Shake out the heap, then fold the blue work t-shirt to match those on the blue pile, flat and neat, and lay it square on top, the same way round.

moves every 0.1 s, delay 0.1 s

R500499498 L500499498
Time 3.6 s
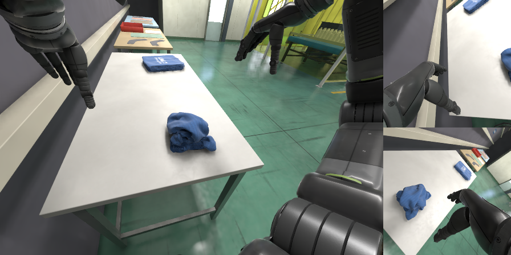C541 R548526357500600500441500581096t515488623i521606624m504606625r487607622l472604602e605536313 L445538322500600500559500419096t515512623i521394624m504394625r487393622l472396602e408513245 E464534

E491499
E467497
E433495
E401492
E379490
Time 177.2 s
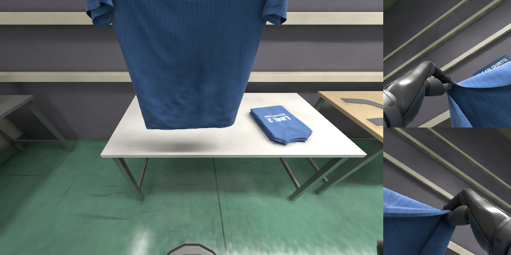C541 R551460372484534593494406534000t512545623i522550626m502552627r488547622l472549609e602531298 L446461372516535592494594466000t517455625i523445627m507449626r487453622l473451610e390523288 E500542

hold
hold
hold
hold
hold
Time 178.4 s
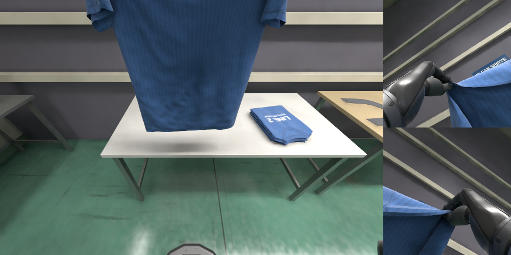C542 R552467368484536592494407536000t512545623i522550626m502552627r488547622l472549609e606535297 L446467368516536592494593464000t517455625i523445627m507449626r487453622l473451610e386526286 E500542

R501532479495501499500 L499531481496501501500
R501533482495501499500 L499533483495500501500
R501534486495500499500 L499533486495500501500e486512487
R501536491494500499500 L500535492494501501500e488511488
R500536496494500499500 L501536498493500501500e491511492
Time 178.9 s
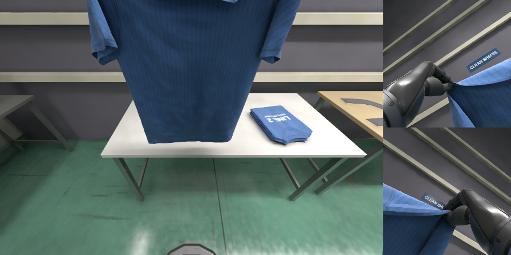C541 R552486360485544588493410544000t512545623i522550626m502552627r488547622l472549609e614544292 L446486361516544588492590457000t517455624i523445627m507449626r487453622l473451610e378534280 E500542

R500536499493500499500 L501537500493500501500e492510492
R500537500493500499500e510513490 L500537499494500501500e492512492
R500537500494499499500e511512490 L500536499494500501500
R500536499494499499500 L500536499494500501500
R500537498493500499500 L500537499494500502500
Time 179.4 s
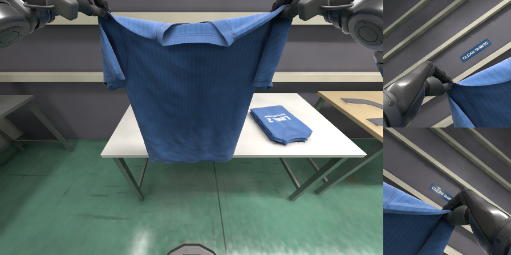C541 R552507361486554583491416554000t512545623i522550626m502552628r488547622l472549609e619552287 L446507361515554583491584447000t517455624i523445627m507448626r487453622l473451610e375540276 E500542

R500538499493500499500 L500538499493500502500
R501536500493500499500 L500536499493500501500
R500536499494500499500 L500536499494500501500
R500537499494500499500 L500537499494500501500
R500537499493500499500 L501538499493500501500i495528486
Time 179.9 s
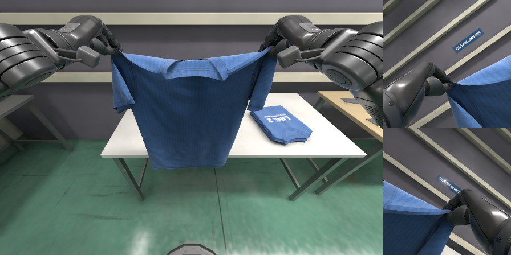C541 R552529361487564575489423563000t512545623i522550626m502552628r488547622l472549609e622560282 L446529361514564576489577437000t517454624i523445627m507448626r487453622l473451610e372547273 E500542

R500537499493500499500e506509490 L501537499493500501500e497506494
R501537500494500499500e504509491 L500536500494500502500
R500537503493501499500e502510495 L500536503493500502500
R500537507492502499500e498509500 L500537507492499501500
R500536509491502499500 L500537509491498501500t505460475
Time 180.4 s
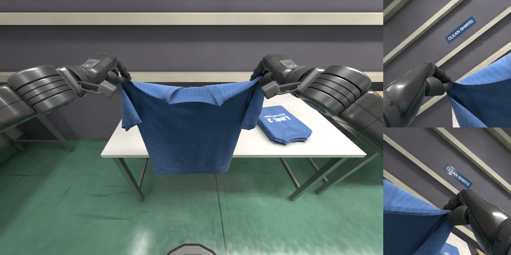C541 R552550362489574566489433573000t512545623i522550626m502552628r488547622l472549609e623565279 L446550363512574567488568427000t517454624i523445627m507448626r487453622l473451610e371551273 E500542

R500536510491501499500 L500536510491498501500
R500535510492501499500 L501535510491498501500
R500535509492502499500 L501536509491498502500
R500535508491502499500 L500535509492499502500
R500535509491502499500 L500535509492499501500
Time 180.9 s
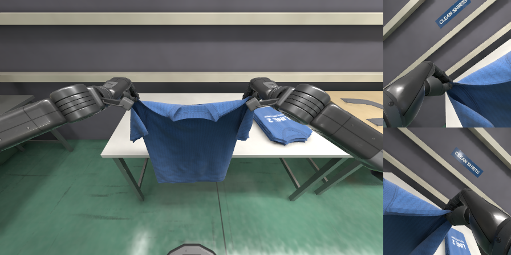C541 R552570367492584554490446584000t512546623i522551626m502552628r488547622l472549609e621571281 L446571368508584554489554417000t517454624i523445627m507448626r487453622l473451610e374555277 E500542

R500536509492502498500e494508505 L500536509492498501500
R500535509492502498500e495506505 L501535509492498501500
R500536509491502499500 L501536509491498501500e509505512
R500536509491502499500 L501536509491498501500
R500535510492502499500 L500534510492498502500
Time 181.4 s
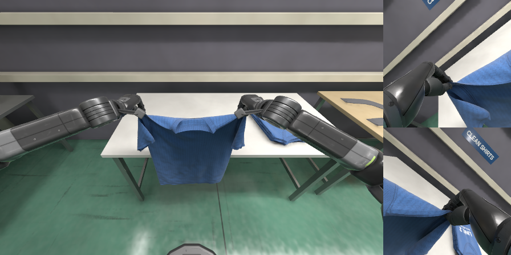C541 R552591372496592539492461592000t512546623i522551626m502552628r488547622l472549609e617576284 L446591373505592539491540409000t517454624i523445627m507448627r487453622l473451610e379560283 E500542

R500535512491502499500 L500535511491498502500
R500534514490503500500 L500534514490497501500
R500533516490503500500 L500533517490497500500
R500533518490503499500 L501533518490497500500e518506518
R500532518490504499500 L501533517490496501500e520505519
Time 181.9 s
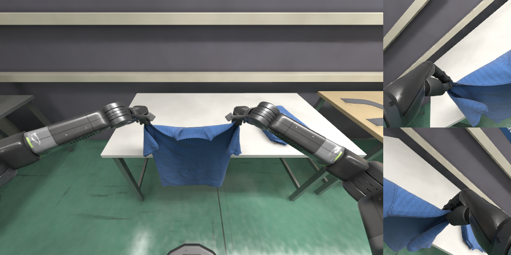C541 R552611380499598521496479598000t512546622i523551626m502552628r488547622l472549609e609581290 L446612381502598521495522402000t517454624i523444627m507448627r487453622l473451610e387565291 E500542

R500531518490504500500 L500531517490496501500e522506519
R500530516491503500500 L500530516491497501500
R500518509495502500500 L500518510495498500500
L500505502498499500500
R501498498
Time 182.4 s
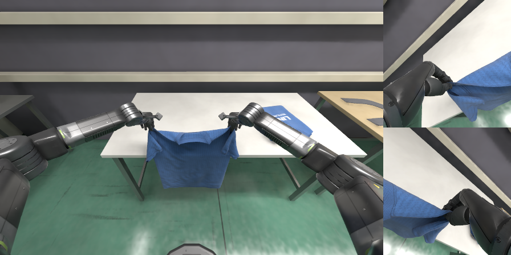C542 R552624386500600508500492600000t512546622i523551626m502552628r488547622l472549609e601583295 L446624387500600508499508400000t517454624i523444627m507448627r487453622l473451610e395567297 E500542

hold
hold
hold
R500499501 L500500501
R500499501
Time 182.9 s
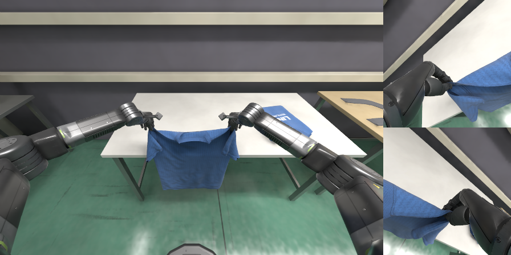C542 R552624387500600509500491600000t512546622i523551626m502552628r488547622l472549609e601583295 L446624388500600509499509400000t517454624i523444627m507448627r487453622l473451610e395567298 E500542

hold
hold
hold
hold
hold
hold
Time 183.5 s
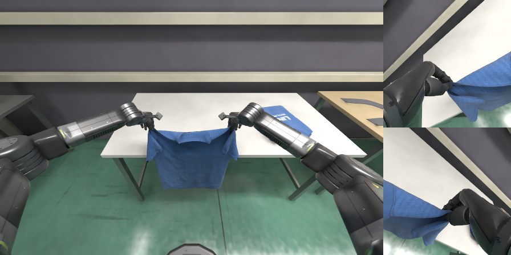C542 R552624387500600509500491600000t512546622i523551626m502552628r488547622l472549609e601583295 L446624388500600509499509400000t517454624i523444627m507448627r487453622l473451610e395567298 E500542

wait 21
R500508503498500500500 L499508504498500500500
R501518508495500500500 L499518508495500500500
R501523511494500500500 L500523510494500500500
R501522511495500500500 L499522510495500500500
R502522509495500500500 L499521510495500500500
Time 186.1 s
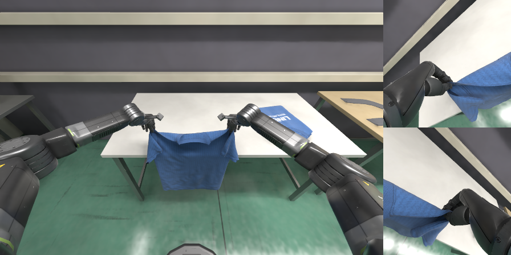C542 R552632391500600502500498600000t512546622i523551626m502552628r488547622l472549609e594585299 L446632391500600502499502400000t517454624i523444627m507448627r487453622l473451610e402571301 E500542

R502521509495500500500 L499521509495500501500
R501520511495501499500 L500520511496500501500
R500519514496501499500 L500519514496500500500
R500517516496500500500 L499518516495500500500
R501516517496500500500 L500517517496500500500
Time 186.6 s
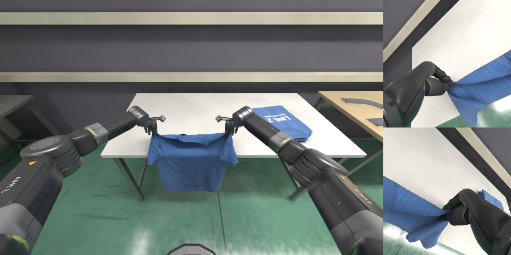C542 R553644397500600492501508600000t512546622i523551626m502552628r488547622l472549609e581585305 L445644398500600492499492400000t517453624i523444627m507448627r487453622l473451610e416576307 E500542

R501513515497500500500 L500513515497499500500
R501509512498500500500 L500509511498499501500
R501507508498500500500 L500505508499500501500
R500504503 L499502502
Re483493504 L499501497
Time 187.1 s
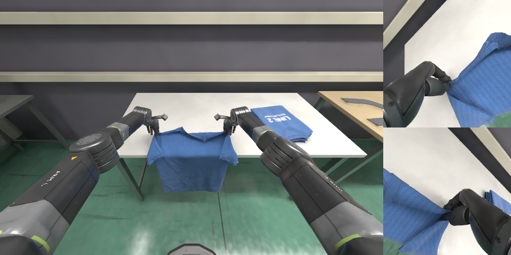C542 R552650404499599486500514599000t512546622i523551626m502552628r488547622l472549609e559578311 L446650405501599487499487401000t517453624i523444627m507448627r487453622l473451610e439577312 E500542

Le509499501
R501498496500501499500 Le513498501
Le515497502
Le515497502
Le515497502
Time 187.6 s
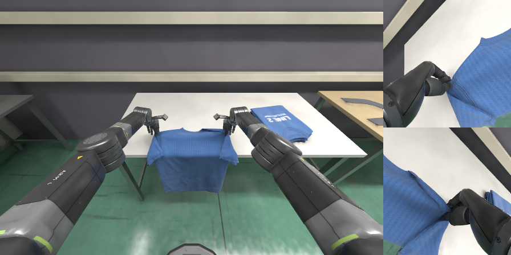C542 R553650405500599486501514599000t512546622i523551626m502552628r488547622l472549609e559578312 L445650405500599487499487401000t517453624i523444627m507448627r487453622l473451610e438577312 E500542

Le515497502
Le515497502
L500498497499500500500e515496501
Re496498501 Le515497502
L501497497500500500500
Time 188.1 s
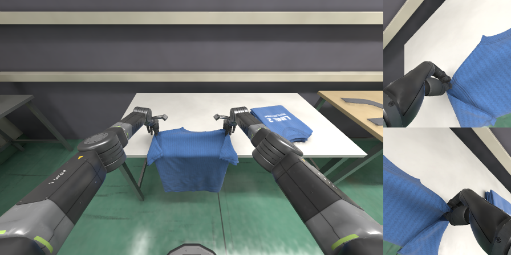C542 R553650404500599486501514599000t512546622i523551626m502552628r488547622l472549609e559578312 L445650405500599487499487401000t517453624i523444627m507448627r487453622l473451610e441576312 E500542

Re497498500
B502500500
B508500500
B515500500
B523500500
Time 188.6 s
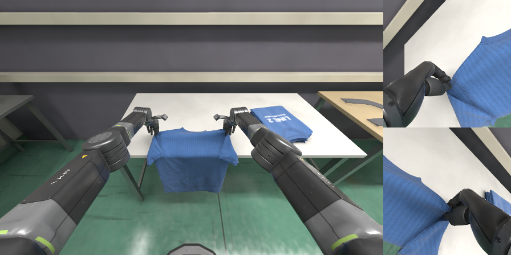C541 R553650405500599487501513599000t512546622i523551626m502552628r488547622l472549609e559578314 L445650405500599487499487401000t517453624i523444627m507448627r487453622l473451610e441577315 E500542

B530500500
B536500500
B542500500
B546500500
B550500500
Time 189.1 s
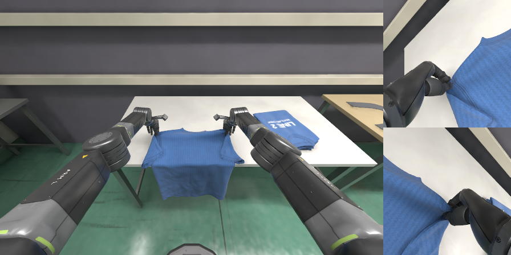C542 R553651405500599486501514599000t512546622i523551626m502552628r488547622l472549609e558578315 L445651405500599487499487401000t517453624i523444627m507448627r487453622l473451610e441577315 E500542

B553500500
B555500500
B554500500
B554500500
B551500500
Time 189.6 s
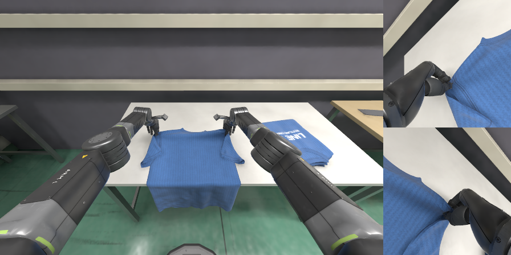C542 R553651404500599486501514599000t512546622i523551626m502552628r488547622l472549609e559578314 L445651405500599486499486401000t517453624i523444627m507448627r487453622l473451610e441576314 E500542

B549500500
B544500500
B540500500
B534500500
B527500500
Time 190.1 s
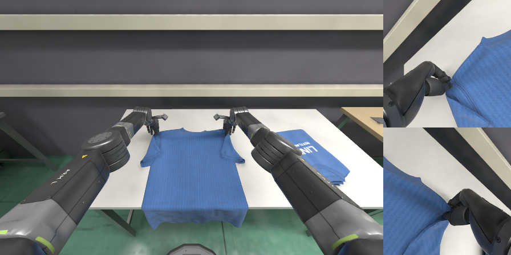C542 R553651404500599486501514599000t512546622i523551626m502552628r488547622l472549609e559578312 L445651405500599486499486401000t517453624i523444627m507448627r487453622l473451610e441576313 E500542

B520500500
B512500500
hold
hold
hold
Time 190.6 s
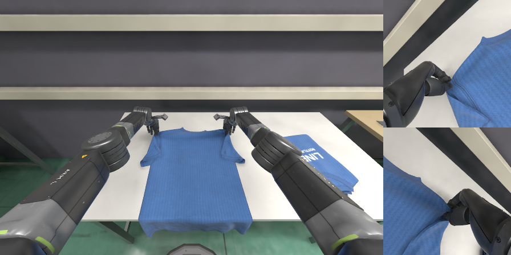C542 R553651404500599486501514599000t512546622i523551626m502552628r488547622l472549609e559578311 L445651405500599486499486401000t517453624i523444627m507448627r487453622l473451610e441576311 E500542

hold
hold
hold
hold
hold
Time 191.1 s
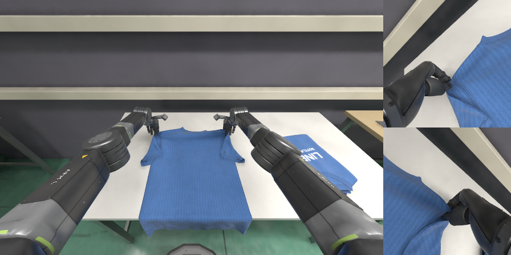C542 R553651404500599486501514599000t512546622i523551626m502552628r488547622l472549609e559578311 L445651405500599487499487401000t517453624i523444627m507448627r487453622l473451610e441576312 E500542

hold
hold
hold
R500498497 E500505
E500520
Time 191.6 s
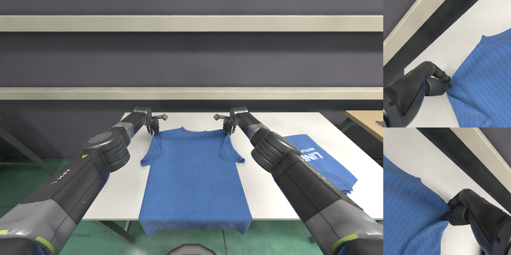C542 R553651405500599486501514599000t512546622i523551626m502552628r488547622l472549609e558577312 L445650405500599487499487401000t517453624i523444627m507448627r487453622l473451610e441576312 E500542

E500537
E500542
E500530
hold
hold
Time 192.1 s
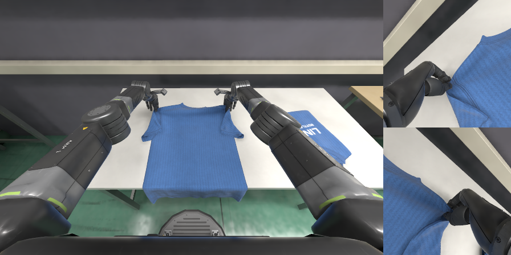C551 R553647407500599486501514599000t512546622i523551626m502552628r488547622l472549609e558574314 L445647407500599487499487401000t517453624i523444627m507448627r487453622l473451610e441573314 E500552

hold
hold
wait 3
R500497497e507504499 Le491502499
Re513509497 L500497497e483505498
Re515511498 Le482506499
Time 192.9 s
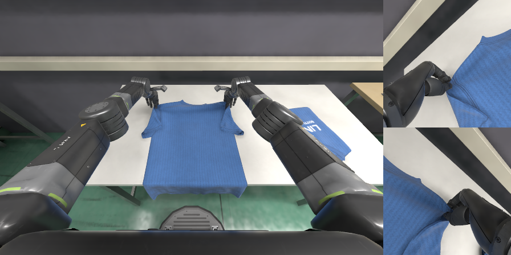C552 R553646407500599486501514599000t512546622i523551626m502552628r488547622l472549609e562575314 L445646407500599487499487401000t517453624i523444627m507448627r487453622l473451610e437573314 E500552

R500497497e514511499 Le484506500
Re513512499 Le484507500
R500497497e512514500 L500497497e485509500
Re512514500 Le486510501
Re512515501 L500497498e486510501
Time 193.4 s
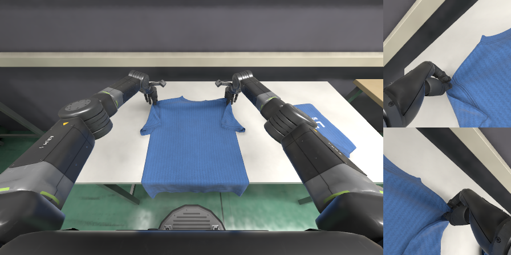C552 R553639406500599486501514599000t512546622i523551626m502552628r488547622l472549609e570575312 L445638406500599487499487401000t517453624i523444627m507448627r487453622l473451610e427570313 E500552

Re511515502 Le487511502
R500497499e510515503 Le488511502
Re510516503 Le489512502
Re509515503 Le490512503
Re508514503 Le491511503
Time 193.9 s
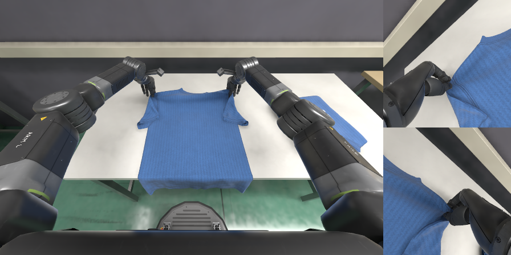C553 R553626403500599487501513599000t512546622i523551626m502552628r488547622l472549609e578572310 L445626403500599487499487401000t517453624i523444627m507448627r487453622l473451610e419564311 E500552

Re507514504 Le492511503
Re506513504 Le493511503
R500499498e505512504 L500499499e495510503
Re504510503 Le496509503
Re502509503 Le497508502
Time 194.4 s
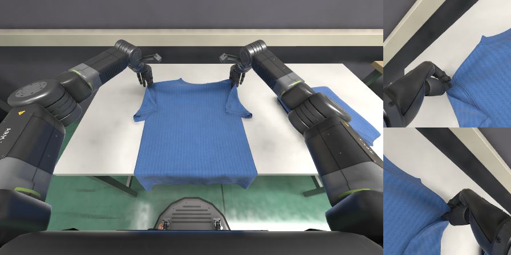C555 R553615399500599486501514599000t512546622i523551626m502552628r488547622l472549609e582569308 L445615400500599487499487401000t517453624i523444627m507448627r487453622l473451610e414559309 E500552

R500500499e500507503 L500500498e498506502
Re499504502 Le500505502
hold
hold
hold
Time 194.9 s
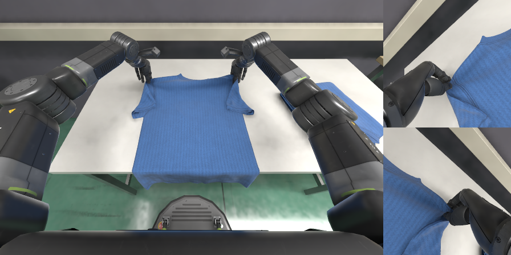C556 R553612398500599486501514599000t512546622i523551626m502552628r488547622l472549609e583568308 L445613398500599487499487401000t517453624i523444627m507448627r487453622l473451610e413558308 E500552

hold
hold
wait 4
B502500500
B510500500
B522500500
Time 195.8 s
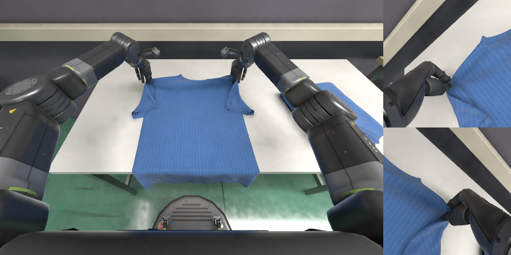C555 R553612399500599487501513599000t512546622i523551626m502552628r488547622l472549609e583568309 L445612399500599487499487401000t517453624i523444627m507448627r487453622l473451610e413558309 E500552

B534500500
B542500500
B543500500
B536500500
B526500500
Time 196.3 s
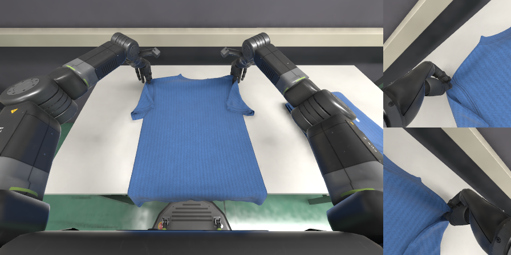C556 R552614397500599486501514599000t512546622i523551626m502552628r488547622l472549609e583568306 L445614398500599486499486401000t517453624i523444627m507448627r487453622l473451610e413558306 E500552

B513500500
hold
hold
L500499499
hold
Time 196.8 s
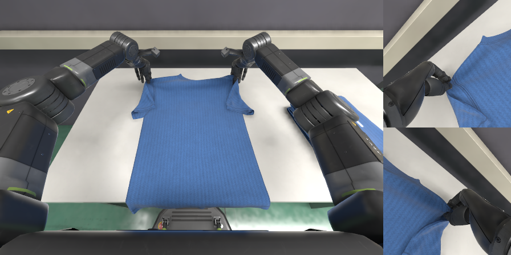C555 R553612398500599487501513599000t512546622i523551626m502552628r488547622l472549609e583568308 L445612398500599487499487401000t517453624i523444627m507448627r487453622l473451610e413558309 E500552

hold
hold
hold
hold
hold
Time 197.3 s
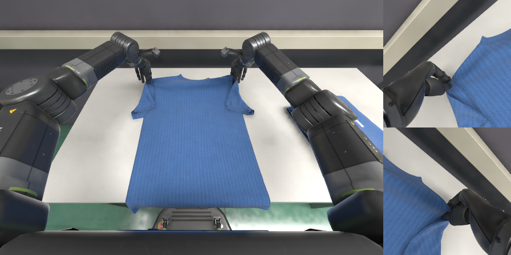C556 R553613398500599486501514599000t512546622i523551626m502552628r488547622l472549609e583568308 L445613398500599487499487401000t517453624i523444627m507448627r487453622l473451610e413558308 E500552

R500499499
hold
R500498499
hold
hold
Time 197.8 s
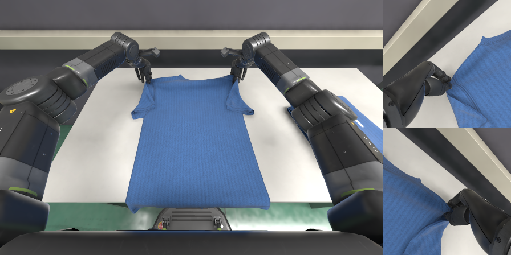C556 R553613398500599486501514599000t512546622i523551626m502552628r488547622l472549609e583568308 L445613398500599487499487401000t517453624i523444627m507448627r487453622l473451610e413558308 E500552

hold
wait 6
R500501506503500500500 L500501506503500500500
R501503513506500500500 L500503513506500500500
R501504515508500500500 L500504516508500500500
R501504515508500500500 L500503516508500500500
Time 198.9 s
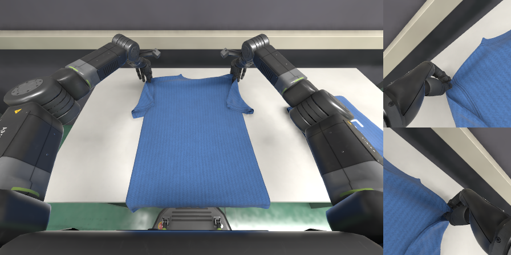C556 R553614403500600493501507600000t512546622i523551626m502552628r488547622l472549609e581569308 L445614404500600494499494400000t517453624i523444627m507448627r487453622l473451610e415559309 E500552

R501504515508500500500 L499503516508500500500
R501503515508500500500 L500503515508500500500
R501503515508500500500 L499504515508500500500
R501504514508500500500 L499505515507500500500
R501508510507501500500 L500508511506500500500
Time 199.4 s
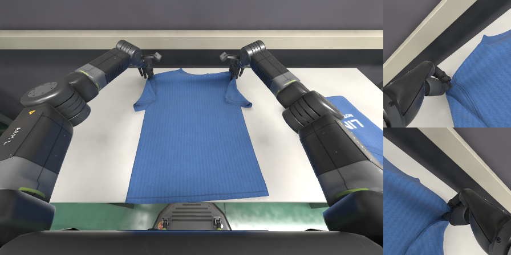C556 R553617412500600508500492600000t512546622i523551626m502552628r488547622l472549609e577570309 L445617413500600507499507400000t517453624i523444627m507448627r487453622l473451610e421562310 E500552

R500513506505501499500 L500512506505500500500
R500516503503500499500 L500515503504500500500
R500515501503500500500 L499516501503500500500
R500509499 L500510500502500500500
hold
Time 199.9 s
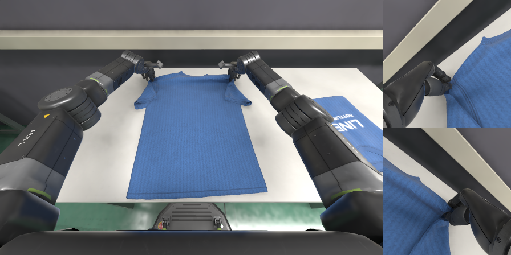C556 R553625415500599513501487599000t512546622i523551626m502552628r488547622l472549609e574574308 L445625416500599513499513401000t517453624i523444627m507448627r487453622l473451610e424567310 E500552

R501498499
hold
hold
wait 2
L500498497
hold
